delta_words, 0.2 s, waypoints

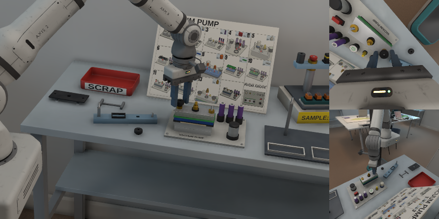R 103 758 1515, 1 100 0, -80 1 -60, 35. Base. Camera 863, 3 46 89, 100 -7 0

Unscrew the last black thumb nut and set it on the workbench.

R near 1 cw 30
